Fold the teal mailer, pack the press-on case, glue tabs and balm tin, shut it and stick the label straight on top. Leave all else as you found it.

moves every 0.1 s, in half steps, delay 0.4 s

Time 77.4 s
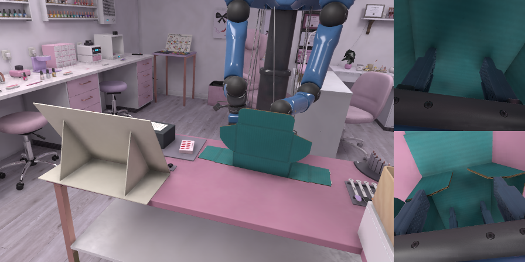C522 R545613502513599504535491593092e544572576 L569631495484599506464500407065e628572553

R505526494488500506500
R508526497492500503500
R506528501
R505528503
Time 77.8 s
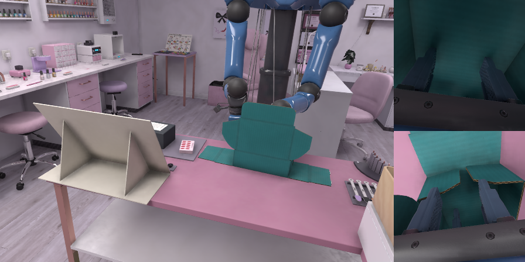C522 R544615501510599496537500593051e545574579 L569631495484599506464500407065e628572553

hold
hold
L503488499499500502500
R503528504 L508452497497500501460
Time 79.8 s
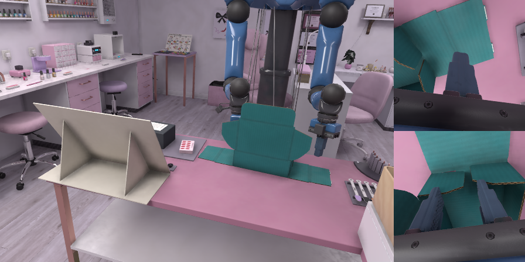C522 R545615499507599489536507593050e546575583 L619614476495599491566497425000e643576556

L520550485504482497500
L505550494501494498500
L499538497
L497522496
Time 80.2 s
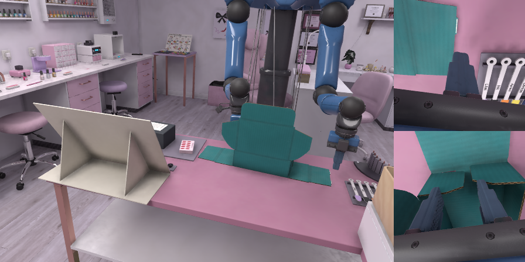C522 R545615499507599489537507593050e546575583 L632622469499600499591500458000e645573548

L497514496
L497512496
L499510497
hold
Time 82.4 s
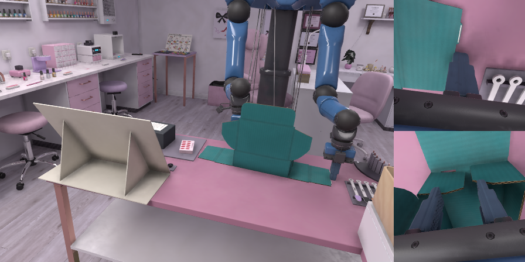C522 R545615499507599489536507593050e546575583 L631632469501600499593499464000e645573547

L470466508516502541500
L467468509517502543500
L464476510517500543500
L458488513515500538500
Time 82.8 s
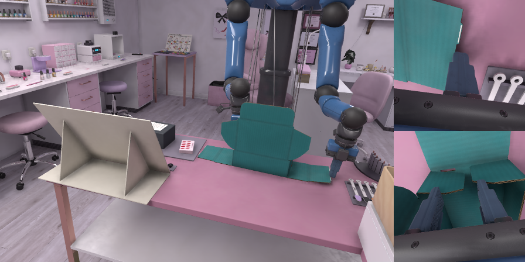C522 R545615499507599489537507593050e546575583 L629628469489599504593512465000e646573546

L458500513512500530500
L472502507507500517500
hold
hold
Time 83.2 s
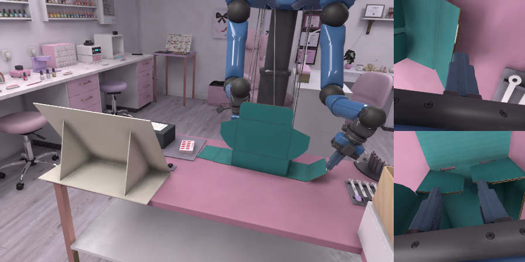C522 R545615499506599489537508593051e546575583 L624621471460590515584543467000e649571542

hold
L485506499497498505523
L473508501493494510539
L472502493484488510500
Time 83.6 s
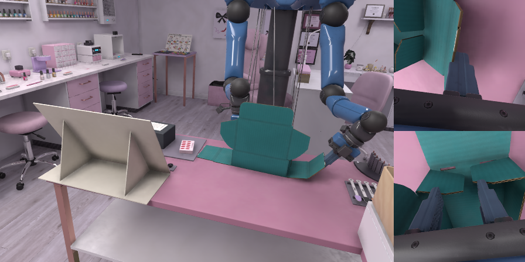C522 R545615499507599489537508593051e546575583 L619621473451585519579553469000e650571542

L473490483472482511540
L469476476464476510536
L466462473462474511500
L459456478463472518500
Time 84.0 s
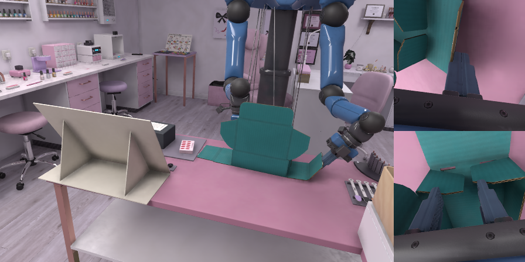C522 R545615499507599489536508593051e546575583 L617622473446583514578555470007e650572544

L452456488466472524500
L445468503476476531500
L442480515484480534500
L440496520493486528500
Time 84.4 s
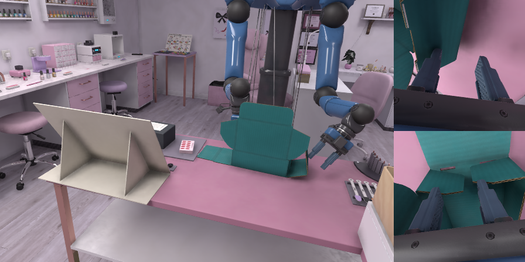C522 R545615499507599489537508593051e546575583 L611615469440578483578554469050e650576556

L439508522500494520500
L440518520501498512500
L445524518501500498500
L459538516493500472500
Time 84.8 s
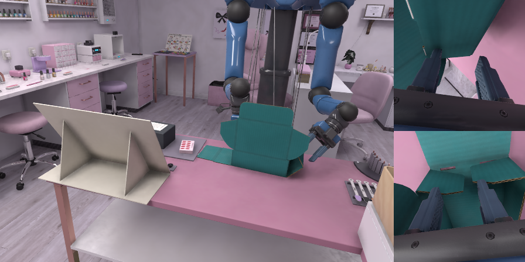C522 R545615499507599489536508593051e546575583 L599609471429559461570566472050e650579572

L473540505483502448500
L485528499476502438500
L489528499477500436500
L491532500477498436500
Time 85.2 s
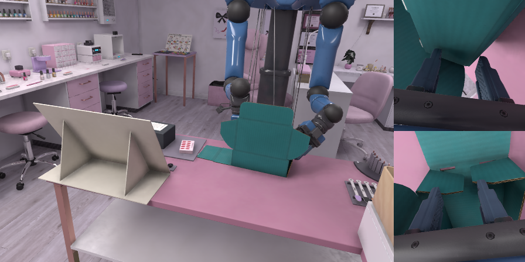C522 R545615499507599489536508593050e546575583 L588611476429556458569567473051e650580577

L495532497476500438482
L505528494481500451500
L516524490488500465476
L521522488493500477500
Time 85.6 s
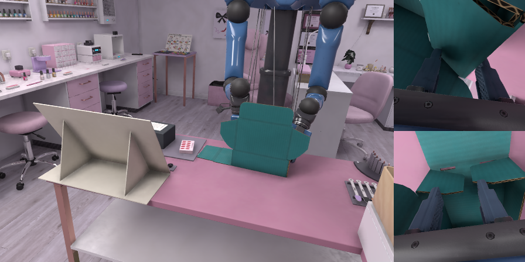C522 R545615499507599489537508593051e546575583 L585617477459574447590524465050e649580577

L520518490496500485460
L512510493
hold
L507520494499498493500
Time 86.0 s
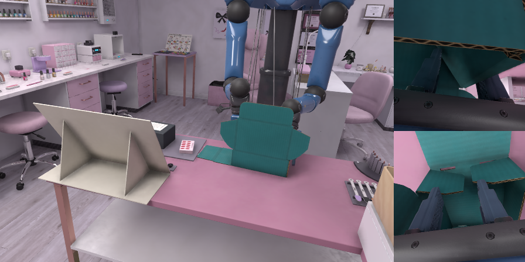C522 R545615499507599489536508593051e546575583 L587623476484576437592489463044e646580575

L504530497
L499540497
L501546498501498494506
L501542498
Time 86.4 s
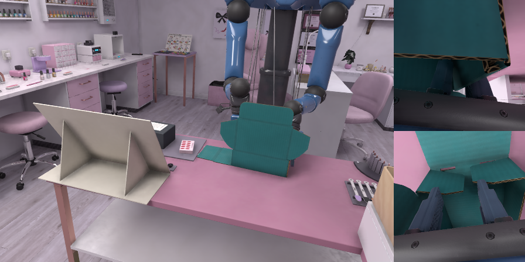C522 R545615499507599489536508593051e546575583 L589623475485575436592487463017e646580575

L500538500
L500538500
hold
L497532496
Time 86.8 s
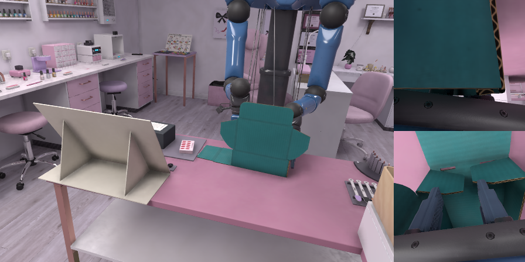C522 R545615499506599489537508593051e546575583 L590625475485574435592487463018e647580576

hold
hold
L495518496498496508477
L493508497501496516500
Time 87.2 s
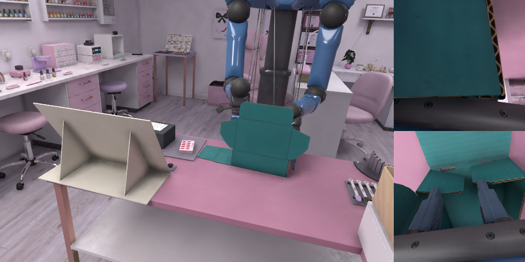C522 R545615499507599489537508593051e546575583 L590627475487577437592485462023e646580575

L494496495500496520500
L494488495500496520500
L494488495497498512500
L494492495495500506500
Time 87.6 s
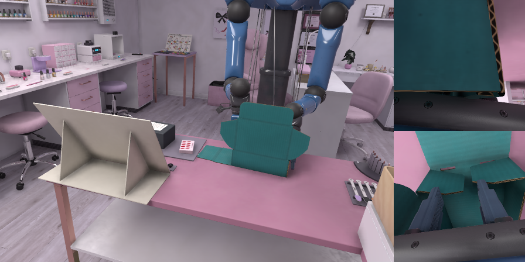C522 R545615499507599489537508593050e546575583 L589627476484578440592490462023e646580575

hold
R499524506
R495504511503504499500
R489482515501508498460 L498498495
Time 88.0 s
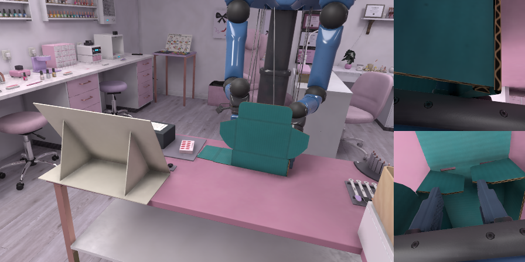C522 R545615499507599489537508593050e546575583 L589625476478578442593499464013e647580575

R483472512496522498460 L504500495
R480476508492538498460 L512502499499494502500
R477488507489554499460 L519500498500494500500
R471500506489564499460 L525500494500494500500
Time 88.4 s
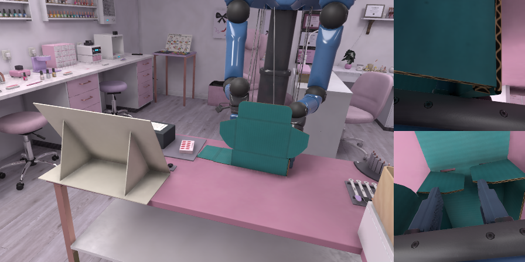C522 R544614500507599489538508592052e546576584 L589625475477577441593499463013e647580576

R460510505494568499473 L527500491500494500500
R450516507502568496500 L525502490500494500500
R440522509508566493500 L522502491502494501500
R432524512513566491500 L519502493
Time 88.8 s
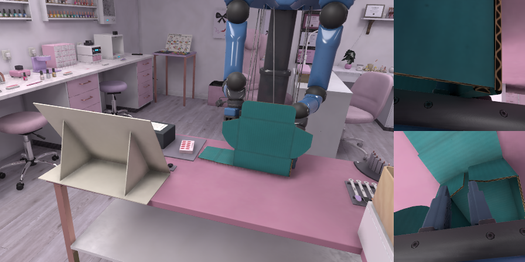C522 R540610502503598481566513574020e545577588 L592625474478576439594500466013e648580577

R429524515515568492500 L509506495500498500500
R429524515515568492500 L503512499
R431524516516566490500 L500514500
R435522516515562492500 L500518500
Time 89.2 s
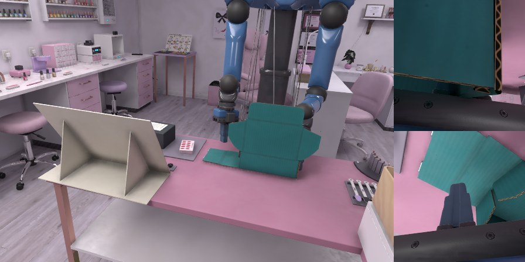C522 R528614504497599484594508532000e544577590 L597625472481577439595500470013e648580577

R458514509511538496500
hold
R501502498
R501500498500500500500
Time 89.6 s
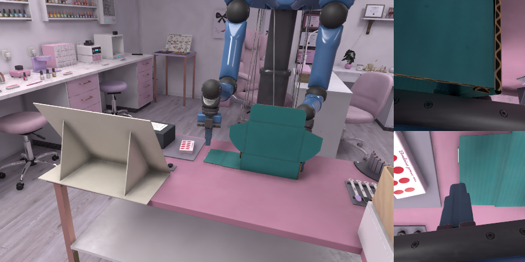C522 R512619507500600497598500482000e539575584 L598626471481578440596500471013e648580576

R501504498
R501518498 L501514503
R503534499499500502500
R504542500
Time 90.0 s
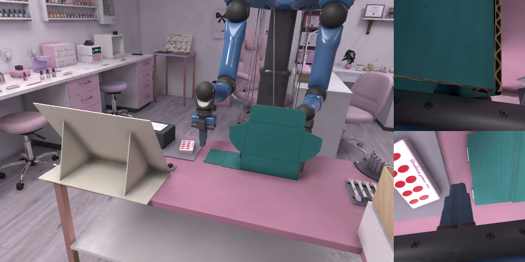C522 R509621508501600500596500471000e536574582 L597626471481578440596500470013e648580576

R504540500
R503530499
R500518500
R500512500
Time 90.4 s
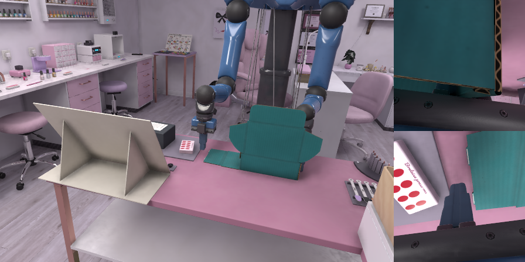C522 R509625508500600500596500471000e537574582 L597626471481578440596500470013e648580576

R500512500
R501508498
hold
hold
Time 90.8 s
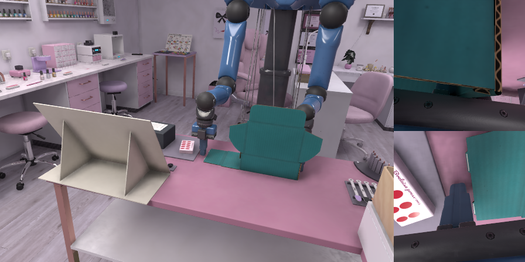C522 R510631508500600500596500471000e537575583 L597626471481578440596500470013e648580576

R506502496
R512500494
R513500495
R511502496
R509502495
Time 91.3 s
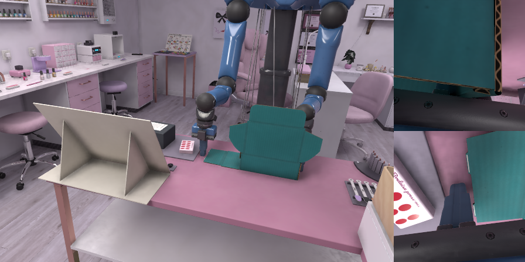C522 R510632508500600500596500471000e537575583 L597626471481578440595500470013e648580576

R511502496
R513502495
R516504494
R516504494499500497500
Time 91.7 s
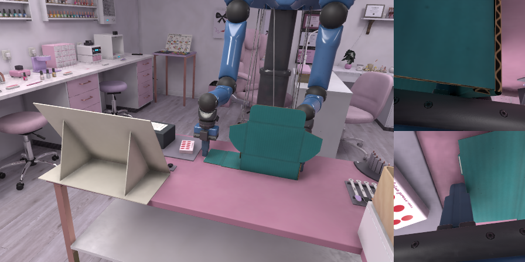C522 R512632508500600500596500471000e538575583 L597626471481578440595500470013e648580576

R516502494
R516498494498500495500
R514492493495500491500
R514484493494500484500
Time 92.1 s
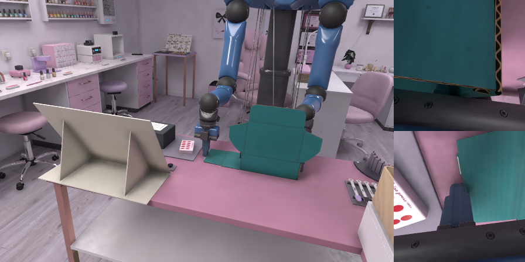C522 R512632508499600500595501470000e538575583 L597626471482578440595500470013e648580576

R516480494493498477500
R521472492489498466500
R528466489487500456500
R535468488486500451500
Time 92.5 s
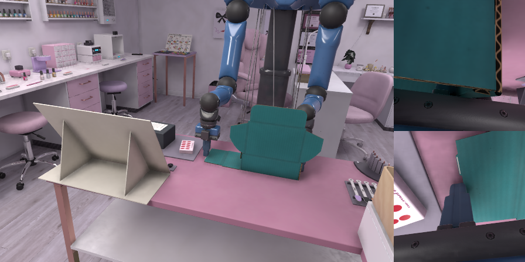C522 R513631507499600500595501470000e538575583 L598626471482578440596500471013e648580576

R536474489487500454500
R530482488489500464500
R530494488490500471500
R519500493495500482500
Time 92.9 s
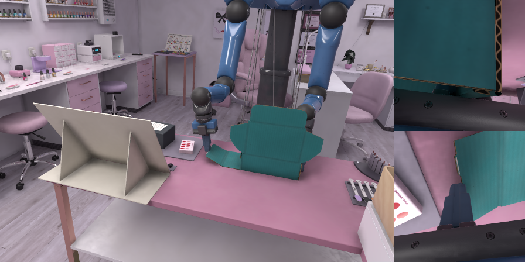C522 R515625506522597493593477471000e535574583 L598626472482578440596500471013e648580576

hold
R499500497
hold
hold
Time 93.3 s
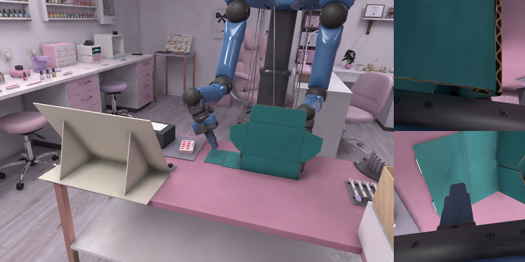C522 R523621504548586485583450475000e532574583 L598626472482578440595500470013e648580576

hold
R498500499
R497500501
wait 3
R468502511507502523500
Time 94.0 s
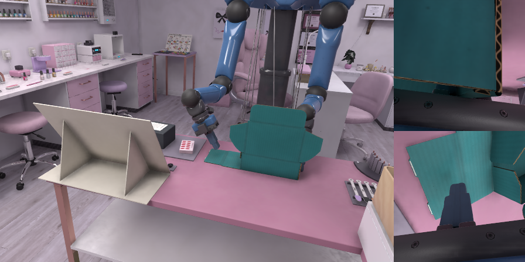C522 R524621504550585484581447475000e532574583 L598626472481578440595500470013e648580576

R439506522515502547500
R438512524518502555500
R447520519517502552500
R464528511514500540500 L498514499497498507500
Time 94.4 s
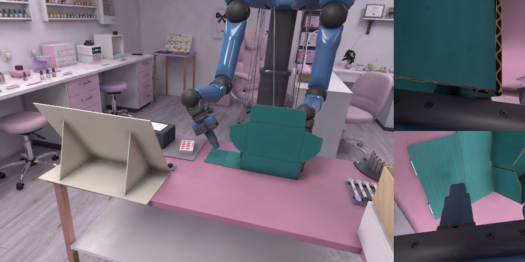C522 R524621504550585484581447475000e532574584 L598626472481578440595500470013e648580576

R480532506509500527500 L497512496498500510500
R491534500507500519500 L498510495498500513500
R496532498504500511500 L496510494498502513500
R501520498
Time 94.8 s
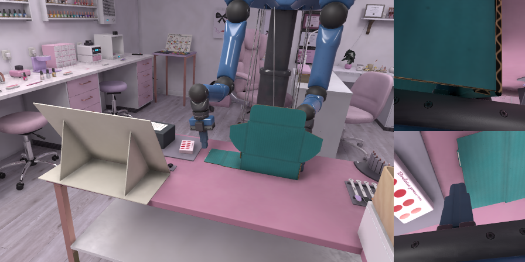C522 R511624509512599496594487469000e535575584 L598626472481578440595500470013e648580576

R501508498
hold
hold
hold
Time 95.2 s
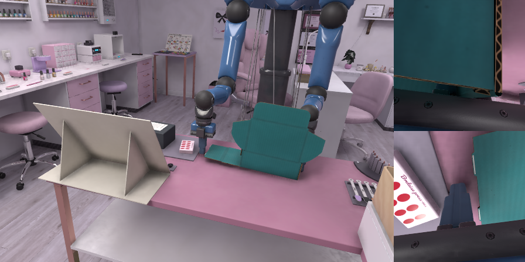C522 R509631510501600500595499469000e537575584 L598626471475578442595507469013e648580576

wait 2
R501500498
hold
L498510495
R499502497
hold
R505502494496500489500
R515504492491500472500
R522504491488500461500
R525502490487500458500
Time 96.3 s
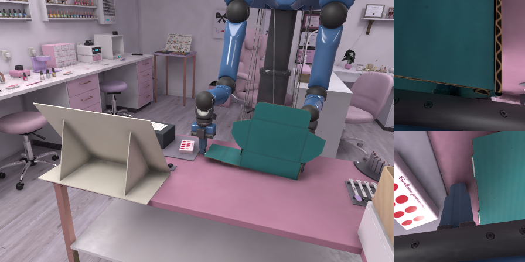C522 R509631510501600500595499469000e537575584 L598626471475578442595507469013e648580576

R522494491490500469500 L497512496495500497500
R519482493494500484500 L496514498492500489500
R519472493497498492500 L495514497492500489500
R520470492498498495500
